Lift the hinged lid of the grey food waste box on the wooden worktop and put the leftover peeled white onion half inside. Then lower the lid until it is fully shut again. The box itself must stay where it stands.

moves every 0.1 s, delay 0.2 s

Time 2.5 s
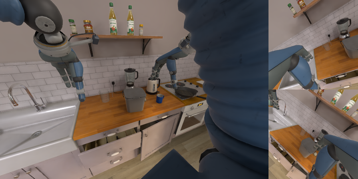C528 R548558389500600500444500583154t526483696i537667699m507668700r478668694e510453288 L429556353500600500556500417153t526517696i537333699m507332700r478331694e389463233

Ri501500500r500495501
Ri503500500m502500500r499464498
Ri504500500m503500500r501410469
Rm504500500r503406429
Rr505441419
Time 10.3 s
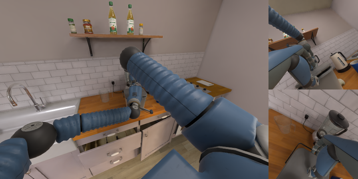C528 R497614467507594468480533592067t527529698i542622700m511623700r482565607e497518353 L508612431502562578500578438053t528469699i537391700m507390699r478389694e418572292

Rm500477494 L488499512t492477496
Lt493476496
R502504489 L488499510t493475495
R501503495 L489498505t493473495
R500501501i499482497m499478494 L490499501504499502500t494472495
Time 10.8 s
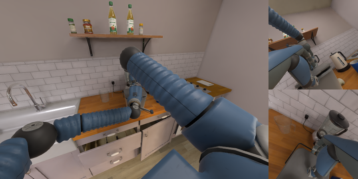C528 R497614467507594468480533592066t527529698i541621700m511622700r482565607e497518353 L508612430502563578500578437051t526468699i537391700m507390699r478389694e418572292

R500499506 L492501497500499502500t495472494
R500497505i499487497m499484495 L495502497495499502500t498474494
R500497502i499491498m499488496 L497502498491500501500
R500496500i499495499m500493497 L498500500491500501500t501487497
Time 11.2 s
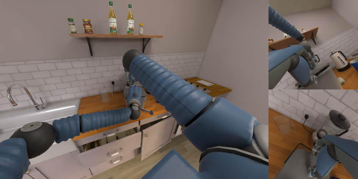C528 R496614470508593465480536591057t527529698i541612699m511611698r482565607e503522357 L507613428501564577500577436038t521455697i537391700m507390699r478389694e417571292

R499495498i500499500m500497499 L498498501493500501500t502493498
R499491499i500502501m500501500 L499495497496500501500t503498500
R499485502i500504501m500503501 L500492489t503501501e500500500
R499479503i500505501m500505501 L500487476t503504501
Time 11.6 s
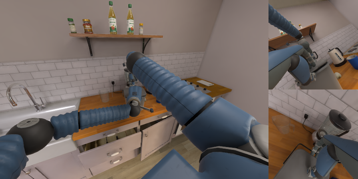C528 R496614471508593464480537591054t527529698i541609698m511608696r482565607e504524359 L506615428500571571500571429029t522445695i537391700m507390699r478389694e417568293

R500475501i500507501m501508502 L496483462t503509502
R505471494500498500500i501507501m501509502 L483481455t502511502
R512465486499494500500i501506501m500507502 L466483454t501511502e453491487
R521465476499488500500m500504501 L450486459e445492482
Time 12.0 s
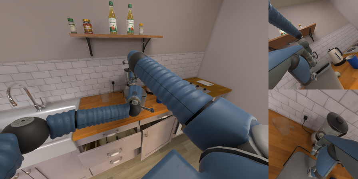C528 R495609473508593464480537591059t527529698i541615699m511613698r482565607e507524360 L506612422500572570500570428033t525449696i537391700m507390699r478389694e413566292

R529470467499484500500 L440489465e440492477
R535480460499481500500m500501500 L435490470e441491474
R539488457498479499500 L434491472e441490470
R539493457498479499500 L434491473e444489468
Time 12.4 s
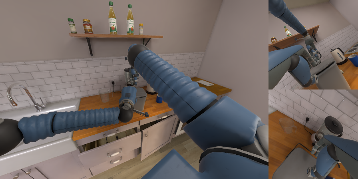C528 R502598468512593464471538588065t527529698i542620700m511620699r482565607e506514356 L493607409500571570500570429043t526459698i537391700m507390699r478389694e395563287

R538495459497479499500 L434492473e444488464
R533496464497482499500 L433492472e446488461
R526496471497486499500 L433491472e448488458
R517497480498491499500 L435491472e451489456
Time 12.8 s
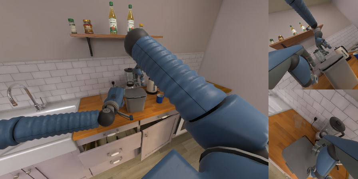C528 R515595455521593468451538578066t527529698i542620700m511621699r482565607e504501349 L472604400500571570500570429043t526460698i537391700m507390699r478389694e375559276

L438492474e457490457
L446493477e464490461
R501498498499499499500 L458494482e472493468
Re505509509 L472496487
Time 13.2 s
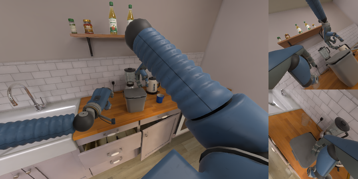C528 R523595448525592470441539571066t527529698i542620700m511621699r482565607e506495347 L448601391500571570499570429043t526460698i537391700m507390699r478389694e355555258

L485497492499499500500
L494497496
hold
hold
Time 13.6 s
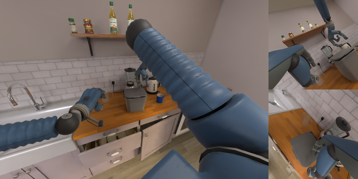C528 R523595448526591469441541570066t527529698i542620700m511621699r482565607e507495347 L440600387501572570500570428043t526460698i537391700m507390699r478389694e351554252

hold
hold
hold
R500497497
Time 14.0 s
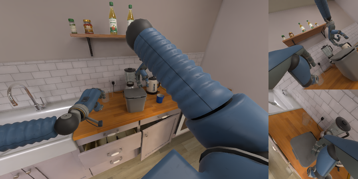C528 R523595448526591469441540570066t527529698i542620700m511621699r482565607e507495347 L439600387500572569500569428043t526460698i537391700m507390699r478389694e350554252

R500495496
hold
hold
hold
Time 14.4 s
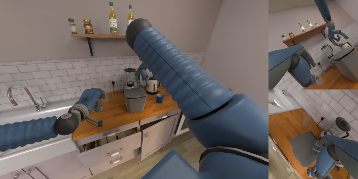C528 R523595448526591469441540570066t527529698i542620700m511621699r482565607e507495347 L439600387500572569500569428043t526460698i537391700m507390699r478389694e350553252

hold
R498498493502500502500t500506500i500494499m500494500
R497499488505500504500t500511500m500489500
R495498479509500507500i500494500m500495500
R494499472512500510500t500503500i500496500m500495500
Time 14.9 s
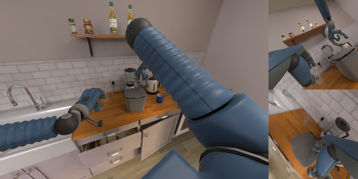C528 R523595447525592470441539570060t527532698i542618700m511618699r482565607e506493345 L439600387500572569500569428043t526460698i537391700m507390699r478389694e350553252

R493499466515500512500t500501500i500496500
R493500463516500514500t500499500i500499500m500499500
R493501461516500514500t500507499i499497500m500496499r500500497
R493502461516500515500t500501500i500499500m500499500r500500499
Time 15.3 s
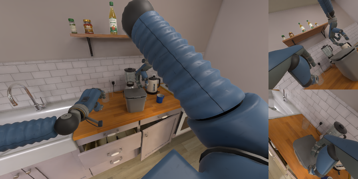C528 R521595441516597482437524574048t527538698i542612700m511611699r482565607e505483336 L439600387500572569500569428043t526460698i537391700m507390699r478389694e350553252

R492503461516499514500t500507499i500496499m500495499r500500497e533465480
R492504462516499514500t499497501i500501500m500501501r500500502e534472487
R491506463515499514500t500503500i500498500m500498500r500500499
R491509465515499515500t500497501i500501501m500502501r500500502
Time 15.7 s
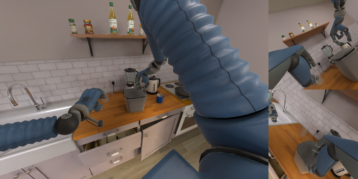C528 R517597429497600505436494576040t527543697i542609699m511608699r482565604e516465323 L439600387500572569500569428043t526460698i537391700m507390699r478389694e350554252

R490514469515499515500
R490518475516499515500m500502500
R489524482516499515500
R488529490516499514500
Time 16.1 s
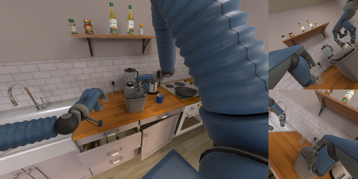C528 R513600419480595524439469572043t527541698i542610700m511609700r482565606e521463325 L439600387500572569500569428043t526460698i537391700m507390699r478389694e350554253

R488532503514499513500
R487531516511499511500
R488524524508499508500
R490516524504499505500
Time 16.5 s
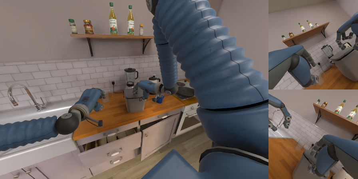C528 R508609417466584542445447564044t527541698i542610700m511610699r482565606e525476342 L439600387500572569500569428043t526460698i537391700m507390699r478389694e350554253

R493508521
R494503518
R496500512
hold
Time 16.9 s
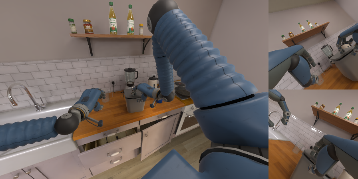C528 R505614425461580546448440561044t527541698i542610700m511610699r482565606e527482349 L439600387500572569500569428043t526460698i537391700m507390699r478389694e350553252

L500499499
hold
R500498498
hold
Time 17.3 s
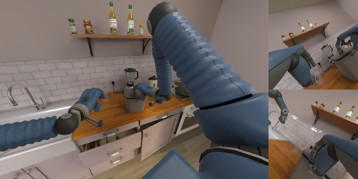C528 R504615428461580545448440561044t527541698i542610700m511610699r482565606e527484350 L439600387500572569500569428043t526460698i537391700m507390699r478389694e350553252

R499498500
R499498504498499499500
R499497507497499499500
R499495507496500499500
R499493505496500499500
